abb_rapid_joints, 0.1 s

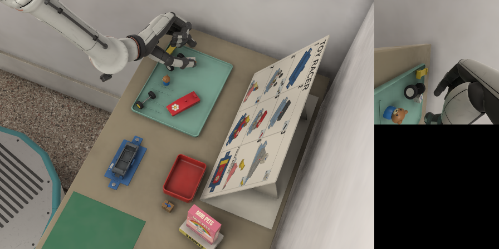R joints 42 36 111 -38 -46 -29, 658 -406 63, 52 -65 -55, 79 62 1, 26, tips 21 33 176, 22 100 178, 9 62 105, -14 57 94, -31 56 84. Torso joints 460. Camera -96 -945 1328, 40 28 -88, 64 -77 5
MoveAbsJ [42.1,36.3,111.4,-38.0,-45.9,-28.6], vmax, fine, tool0;
g_MoveTo 26.5;
Set_thumb [20.8,33.1,176.1];
Set_index [21.9,99.6,177.9];
Set_middle [9.0,62.2,105.0];
Set_ring [-14.1,57.4,93.9];
Set_little [-30.5,55.6,84.3];
Set_torso [460.3];

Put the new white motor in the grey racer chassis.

MoveAbsJ [42.3,38.0,109.4,-41.2,-46.1,-26.9], vmax, fine, tool0;
Set_thumb [20.9,33.0,176.1];
Set_index [22.0,98.9,177.8];
Set_middle [9.0,62.2,105.1];
Set_ring [-14.2,57.4,94.1];
Set_little [-30.3,56.0,84.4];
